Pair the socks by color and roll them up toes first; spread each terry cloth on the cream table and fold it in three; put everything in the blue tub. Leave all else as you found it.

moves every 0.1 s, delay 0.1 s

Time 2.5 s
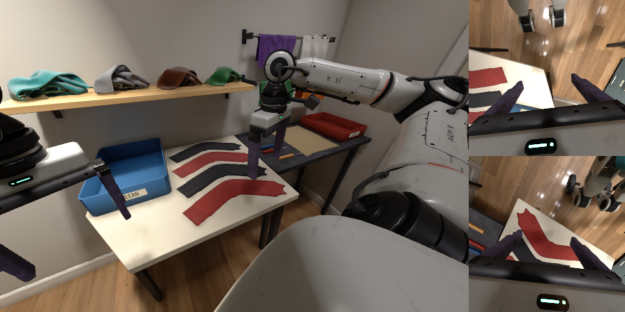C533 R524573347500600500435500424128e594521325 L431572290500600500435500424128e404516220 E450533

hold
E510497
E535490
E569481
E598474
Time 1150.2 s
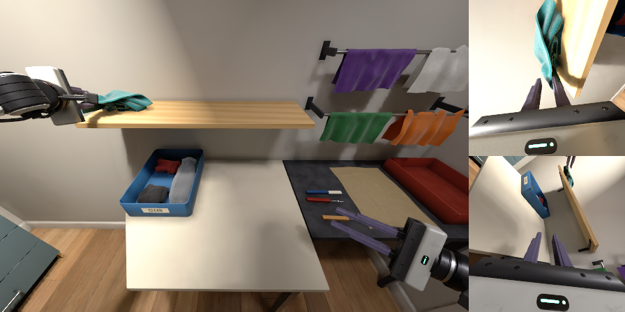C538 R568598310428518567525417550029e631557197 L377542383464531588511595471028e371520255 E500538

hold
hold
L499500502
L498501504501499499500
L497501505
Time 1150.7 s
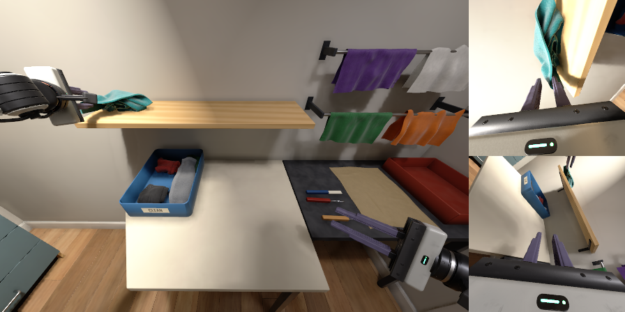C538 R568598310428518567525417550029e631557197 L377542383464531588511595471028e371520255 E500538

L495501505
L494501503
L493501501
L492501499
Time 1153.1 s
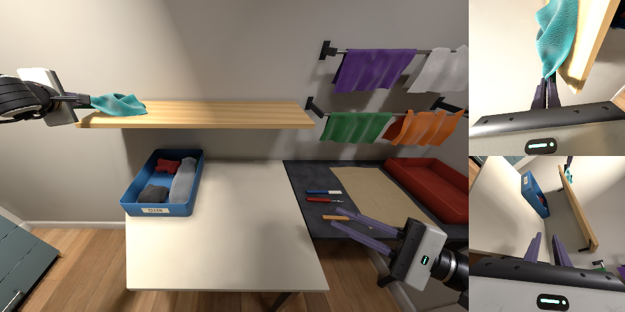C538 R568598310428518567525417550029e631557197 L371543384463530588512595472005e370521254 E500538

hold
hold
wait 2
L500494499499500500500
L500488499498500499500
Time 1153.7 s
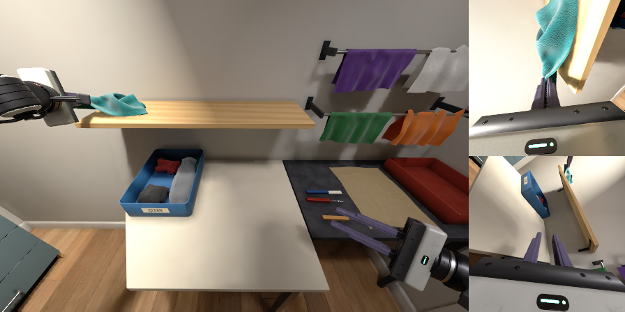C538 R568598310428518567525417550029e631557197 L371543384463531588512595472003e370521254 E500538

L502481498497501498500
L503477497496501498500
L503475497495501499500
L504475496495501499500e506483501
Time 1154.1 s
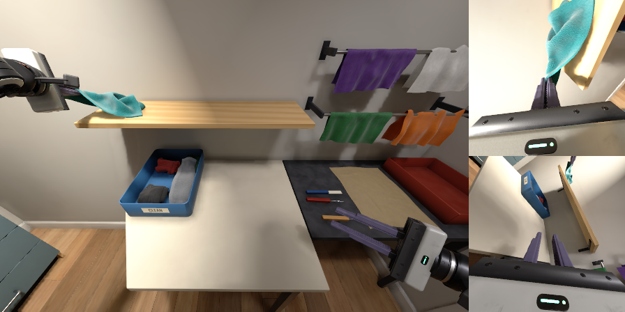C538 R568598310428518567525417550029e631557197 L372534383465536587514593467003e371518254 E500538

L506476495496501498500
L506476495496501498500
L507476494496501499500
L508476493496501499500
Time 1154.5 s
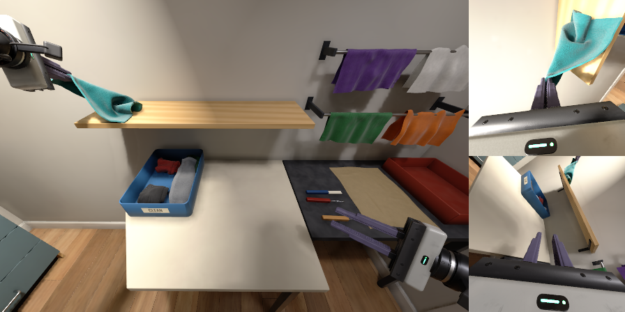C538 R568598310428518567525417550029e631557197 L374523381468542585515591461003e373512254 E500538

L510476492496501499500
L511477491497501499500
L512479491497501499500
L512480490496501498500
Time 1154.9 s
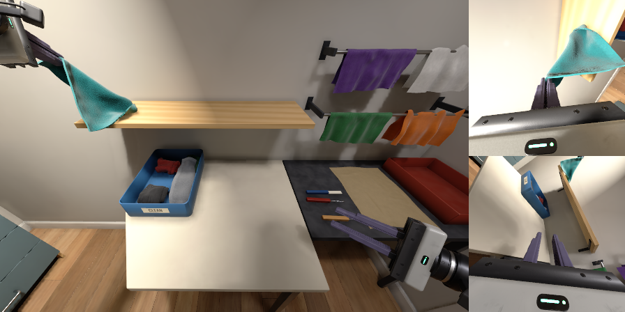C538 R568598310428518567525417550029e631557197 L379513377470547583516588456003e376507254 E500538

L513482489496501498500
L514485487497500499500
L514485485497500499500
L516486484497500499500
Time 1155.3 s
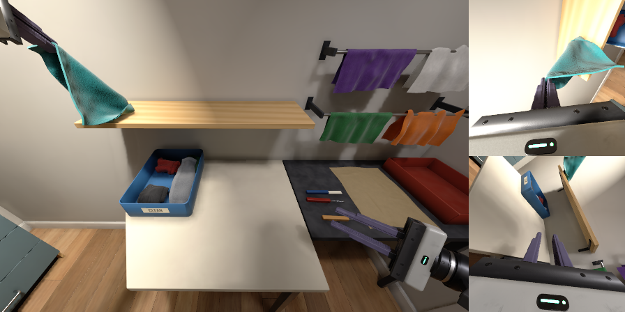C538 R568598310428518567525417550029e631557197 L385505372471551581517586452003e378503254 E500538

L517487483496500499500
L518488482496500499500e506487495
L519489482497500499500
L519492482497500499500
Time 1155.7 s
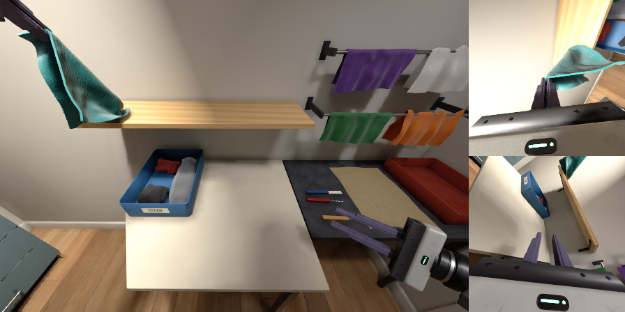C538 R568598310428518567525417550029e631557197 L393499364472556578518583448003e380498253 E500538

L520495484496500499500
L521498487496500498500
L521501488497499499500
L522502489497499499500
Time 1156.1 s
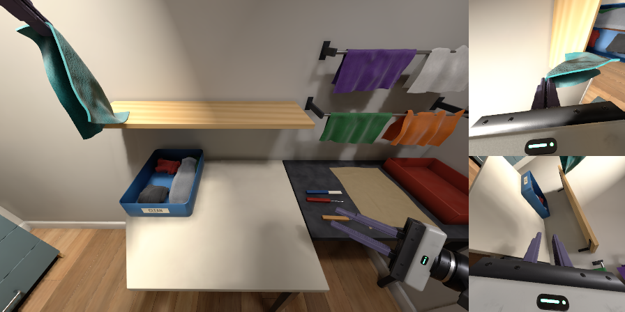C538 R568598310428518567525417550029e631557197 L401497357473560576520580444003e382494252 E500538

L524503489497500499500
L524505489497500498500
L525507489496499498500
L525507490496499499500e511490502
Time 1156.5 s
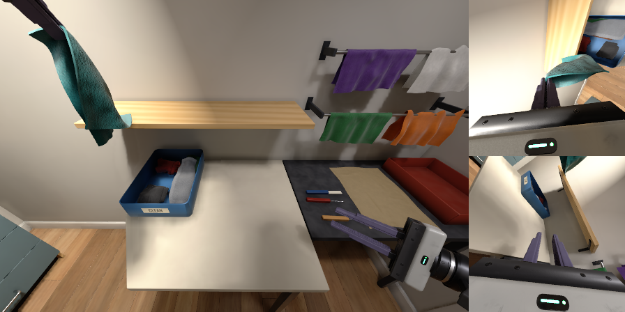C538 R568598310428518567525417550029e631557197 L412499352474563573522578441003e385491253 E500538

L526508491497499499500e511490502
L526508492497499499500e510492503
L526509494497500499500e511492506
L525509495496500498500e512493507
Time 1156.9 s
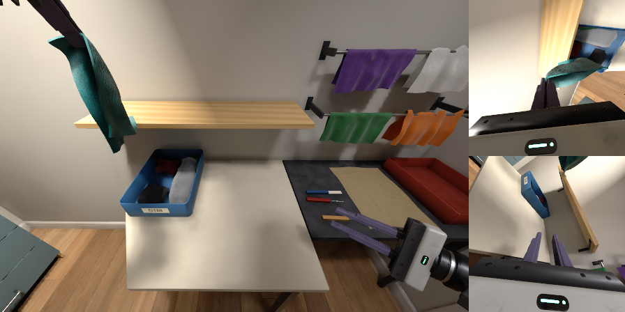C538 R568598310428518567525417550029e631557197 L423503348473567570524575438003e390487254 E500538

L525509496496499498500
L525509498497499499500
L524509499498499499500
L523510499498500498500
